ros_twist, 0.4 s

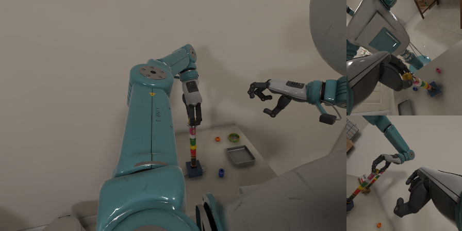R 488 -76 332, 44 43 -79, 56 56 62, 30, tips 16 16 107, 16 78 108, 6 43 74. L 523 131 280, 0 0 -100, 99 17 -1, 19, tips 15 -28 124, 24 -62 125, 6 -63 125. Base. Camera 23 213 635, 84 -3 -55, -9 -99 -9

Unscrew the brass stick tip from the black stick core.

right_twist: {linear: {x: 0.000, y: 0.000, z: 0.000}, angular: {x: 0.00, y: 0.00, z: 0.00}}
right_gripper: {position: 0.030}
right_thumb: {thumb_x: 0.000, thumb_y: 0.000, thumb_z: 0.000}
right_index: {index_x: 0.000, index_y: 0.000, index_z: 0.000}
right_middle: {middle_x: 0.000, middle_y: 0.000, middle_z: 0.000}
left_twist: {linear: {x: 0.003, y: 0.000, z: 0.000}, angular: {x: 0.00, y: 0.00, z: 1.01}}
left_gripper: {position: 0.002}
left_thumb: {thumb_x: 0.005, thumb_y: -0.046, thumb_z: -0.015}
left_index: {index_x: -0.003, index_y: 0.024, index_z: -0.008}
left_middle: {middle_x: 0.000, middle_y: 0.020, middle_z: -0.008}
cmd_vel: {linear: {x: 0.000, y: 0.000}, angular: {z: 0.000}}
